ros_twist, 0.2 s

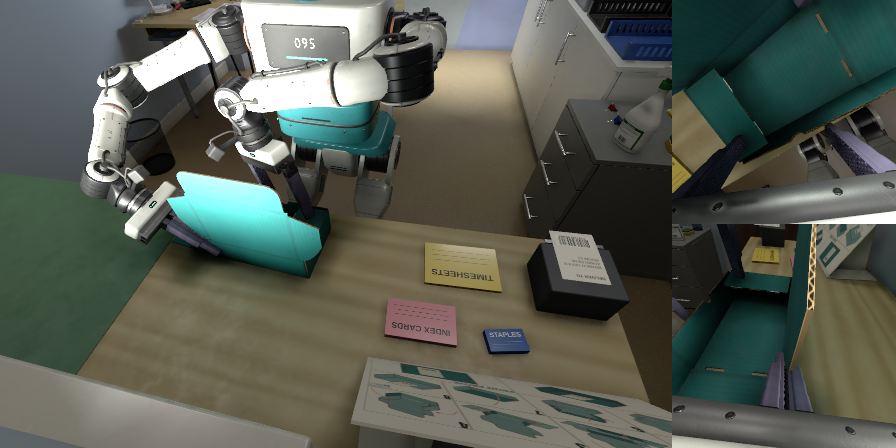R 529 -101 778, -2 79 -61, 100 0 -4, 2. L 385 19 804, 2 24 -97, -42 -88 -23, 125. Base. Camera 859 323 1335, -62 -25 -74, -31 95 -6

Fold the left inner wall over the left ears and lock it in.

right_twist: {linear: {x: 0.000, y: 0.000, z: 0.000}, angular: {x: 0.00, y: 0.00, z: 0.00}}
right_gripper: {position: 0.000}
left_twist: {linear: {x: -0.056, y: 0.047, z: -0.038}, angular: {x: -0.34, y: 0.29, z: -1.50}}
left_gripper: {position: 0.122}
cmd_vel: {linear: {x: 0.000, y: 0.000}, angular: {z: 0.00}}
